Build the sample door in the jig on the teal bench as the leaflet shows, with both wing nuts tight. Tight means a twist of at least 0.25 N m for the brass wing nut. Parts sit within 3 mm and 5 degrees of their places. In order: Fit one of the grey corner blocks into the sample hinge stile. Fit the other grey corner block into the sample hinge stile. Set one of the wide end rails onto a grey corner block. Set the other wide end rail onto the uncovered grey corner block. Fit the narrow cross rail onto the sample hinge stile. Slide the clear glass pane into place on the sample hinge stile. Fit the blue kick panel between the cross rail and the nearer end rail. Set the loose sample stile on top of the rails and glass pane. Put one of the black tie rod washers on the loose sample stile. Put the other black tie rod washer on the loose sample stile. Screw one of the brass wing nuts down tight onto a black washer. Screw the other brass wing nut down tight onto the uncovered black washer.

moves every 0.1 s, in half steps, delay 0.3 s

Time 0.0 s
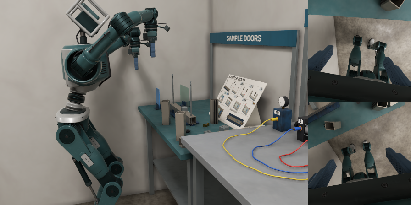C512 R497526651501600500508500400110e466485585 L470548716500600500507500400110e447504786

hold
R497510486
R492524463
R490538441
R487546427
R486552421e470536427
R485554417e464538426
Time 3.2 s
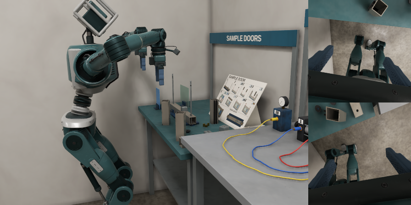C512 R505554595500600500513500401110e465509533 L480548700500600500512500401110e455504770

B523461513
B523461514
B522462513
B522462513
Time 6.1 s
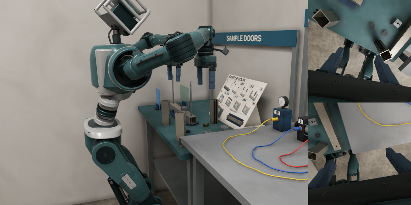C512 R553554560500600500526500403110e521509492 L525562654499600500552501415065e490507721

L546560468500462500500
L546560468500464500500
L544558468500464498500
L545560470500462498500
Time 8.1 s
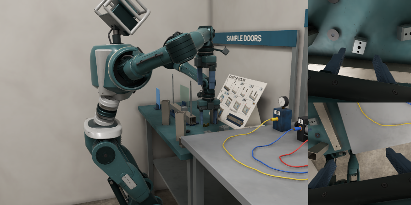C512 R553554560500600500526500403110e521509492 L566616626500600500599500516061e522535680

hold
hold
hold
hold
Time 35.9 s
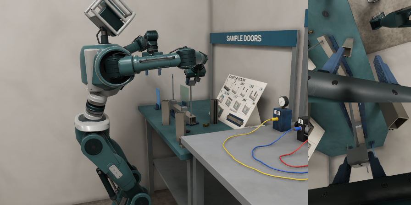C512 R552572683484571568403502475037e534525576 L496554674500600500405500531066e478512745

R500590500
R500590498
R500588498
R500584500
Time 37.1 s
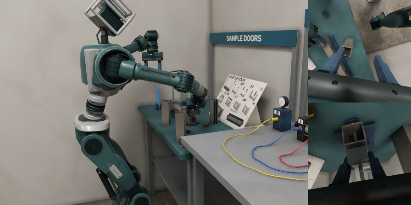C512 R552616683484571568403502475037e531551581 L496554674500600500405500531066e478512745

hold
hold
R500500500500500500522 L500500500500498500503
hold
L500500500500500500500
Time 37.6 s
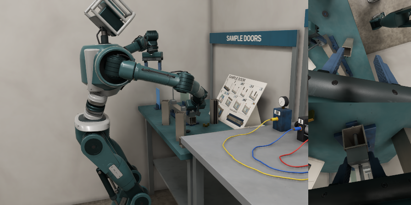C512 R552617683484571568403502475037e531552582 L496554674500600500405500531066e478512745

hold
hold
hold
R503488487
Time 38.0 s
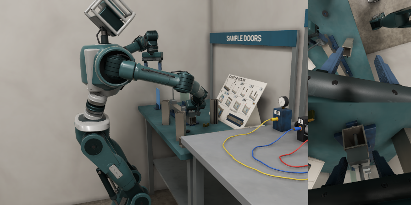C512 R552617683484572568403502475059e531552582 L496554674500600500405500530069e478512745

R509464465
R516444439496500499500
R516438419489500498500
R517440405483500495500 L507508486
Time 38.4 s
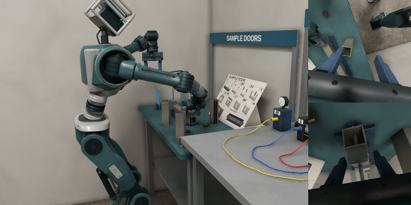C512 R552616681484572568403502475059e531551581 L496555674500600500405500531069e478512745

R515444397481500496500 L523520463
R512450393479498496500 L538534439
R514452391478498494500 L549544422
R512452393478500494500e481444439 L552548416
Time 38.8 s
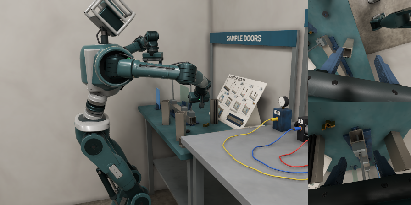C512 R555603664486577562403502475059e532540567 L497556672500600500405500531069e479512745

R514450391479500496500e475442438 L553548413
R514450391479500496500e471452441 L551548414
R514450393478498494500 L553548413
R514450391476498495500 L553548411
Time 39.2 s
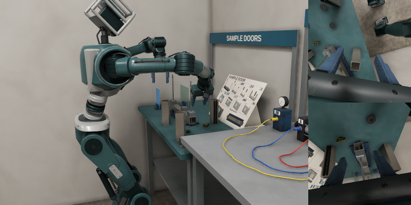C512 R558592641489586550403502475059e529528552 L507565656499600500405499531069e492514731

R514450391477500497500 L553548413
R514450393479500496500 L552546416
R514450391478500494500e465472458 L552546418
R512450391478500494500 L545538429
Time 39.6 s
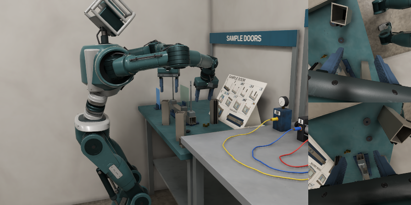C512 R560582619492593537403501475059e523520540 L518574638499600501405499531069e501519713

R514448391479500496500 L534530448
R514450391477498497500 L520518467
R514450391476500495500 L509508486
R514448391478500494500
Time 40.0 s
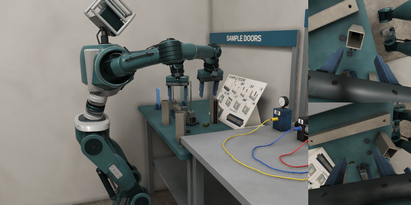C512 R562572599495597525403501475059e515514530 L527583623499600501405499531069e505524694

R515448395479500496500e473486479 L500498502500498498500
R514456409481500498500e479484486
R510468432485500497500 L500500500
R507480456489500498500
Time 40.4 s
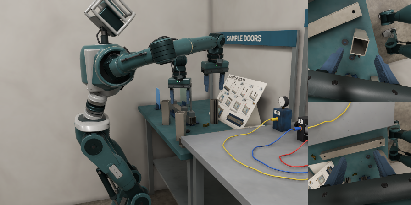C512 R565560574499600509403501475059e508513523 L529585619499600500405499531069e506526689

R502492481
hold
R500500500
hold
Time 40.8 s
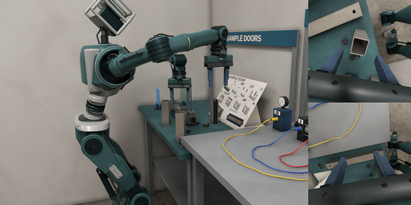C512 R566554562500600500403500475059e504511521 L529585619500600500405500530069e506526690

L500512500
L500532500
L500546500
L500544500
L500540500
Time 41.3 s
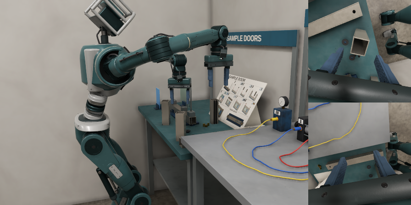C512 R566554561500600499403500475059e504511521 L529586619500600500405500530069e506526690

L502538500
L500532500
L500522500
L500510500
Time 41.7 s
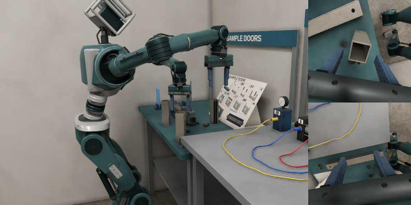C512 R566554561500600499403500475059e504511521 L529595619500600500405500530069e506531689

L500504500
hold
hold
L500500500500500500466
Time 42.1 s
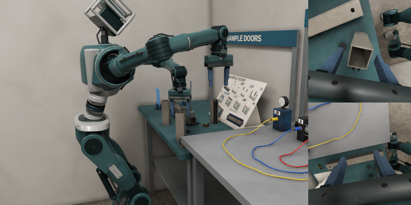C512 R566554561500600499403500475059e504511521 L529600619500600500405500530069e506533689

hold
hold
hold
hold
hold
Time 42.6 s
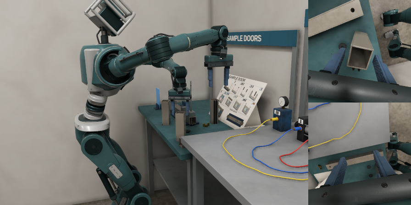C512 R566554561500600499403500475059e504511521 L529600619500600500405500530057e506533689

L500484500500502500500
L500454502500508500500
L499430516500516500500
L498422539500528500500
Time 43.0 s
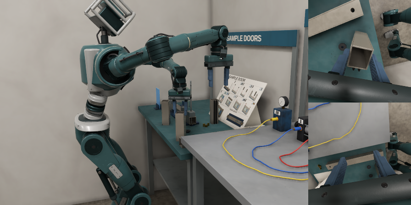C512 R566554561500600499403500475059e504511521 L529600619500600500405500530044e506533689

L498426558500536500500
L496434568500538500500
L495440573500538500500
L495438575500538500500
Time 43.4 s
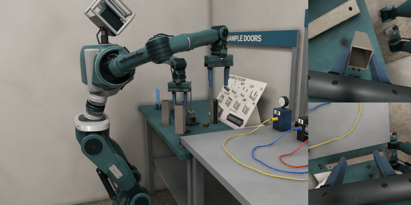C512 R566554561500600499403500475059e504511521 L529588622500600500409500541044e506527693

L497438576500538502500
L497440572500538502500
L497438572500538500500
L495440573502538500500
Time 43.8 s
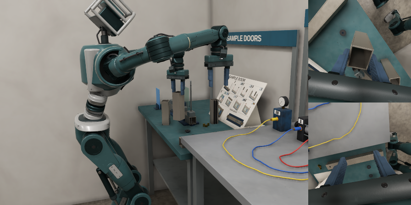C512 R566554561500600500403500475059e504511521 L528576636500600500421500562044e503520708

L495438575502538500500
L497438574500538500500
L497440574500538500500
L497440574500540500500e459464547
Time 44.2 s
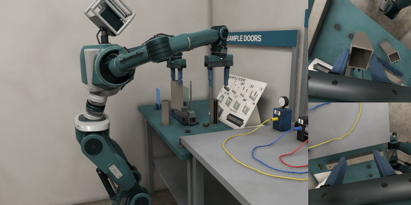C512 R566554561500600499403500475059e504511521 L527562653500600500444500583044e497516721

L495438573500540500500e452450543
L495438573500538500500e450448537
L495438575502538500500e450452533
L497438574500538500500e449454529
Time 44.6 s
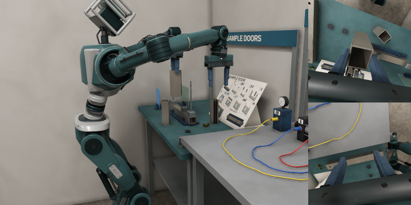C512 R567554561500600499403500475059e504511521 L527549669500600500470500595044e490511732

L497438574500538500500e452460524
L497438574500538500500e449458521
L496442577502538500500e446458517
L496446578502538500500e450464515
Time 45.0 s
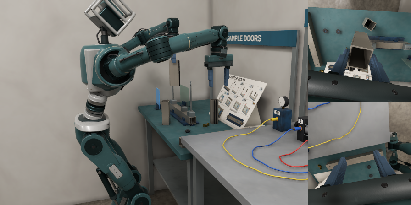C512 R566554561500600499403500475059e504511521 L526537684500600500497500600044e479501739

L497452582500540498500e450468515
L495460585500540500500e454476516
L494468591500538500500e456484515
L495478593500538500500e460488514
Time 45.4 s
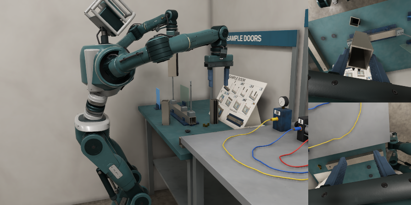C512 R566554561500600499403500475059e504511521 L525525700499600500525500597044e469493743

L495488593500540500500e464498516
L495496595502540500500e469502517
L495506595502538500500e473508518
L495512595500538500500e477514519
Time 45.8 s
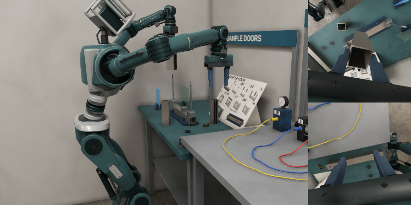C512 R566554561500600499403500475059e504511521 L524518718499600500550501586044e460489746

L494516591500538500500
L497518593500540500500
L497518593500540500500
L495518593502540500500
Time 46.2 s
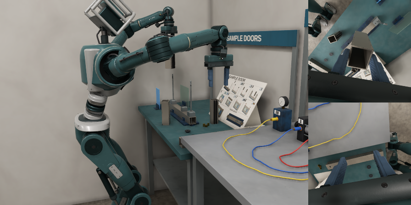C512 R566554561500600499403500475059e504511521 L523519736500600500570500571044e454490750

L494516589502538500500
L495516583500534500500
L496512568500528500500
L498510549502522500500
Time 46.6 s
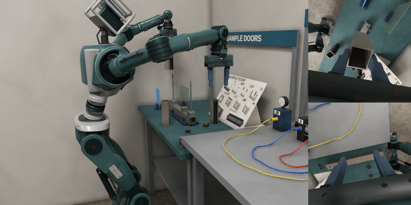C512 R567554561500600499403500475059e504511521 L523523758500600500589500546044e453496754

L499504527502514500500
L500500510
hold
hold
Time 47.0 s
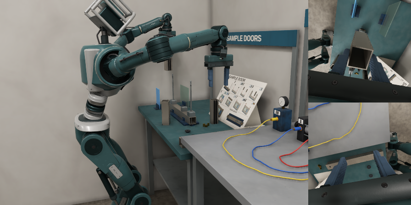C512 R567554561500600499403500475059e504511521 L522526772500600499596501528044e454498755

hold
L519500482
L533506464
L537526462e516498490
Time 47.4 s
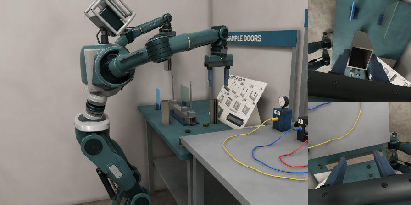C512 R566554561500600499403500475059e504511521 L522526774500600500597500524044e455499755

L527550472
L512574487
L503590495
L500596500
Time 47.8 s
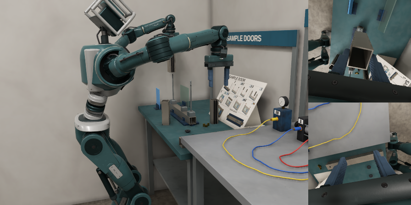C512 R567554561500600499403500475059e504511521 L527529768500600500597500524044e458498753

L500598500
L498598500
L498596500
L500590500e496526509
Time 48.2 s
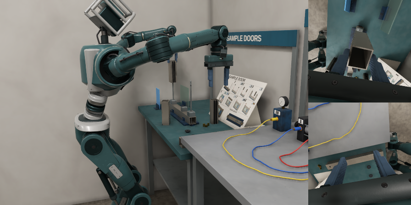C512 R566554561500600499403500475059e504511521 L529549767500600500597500524044e456505757

L500582500e499522506
L500564498e501518504
L500544500
L500530500
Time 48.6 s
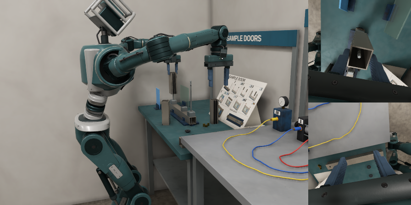C512 R566554561500600499403500475059e504511521 L529569767500600500597500524044e454512760

L498526500
L500528500
L500530500
L500526500
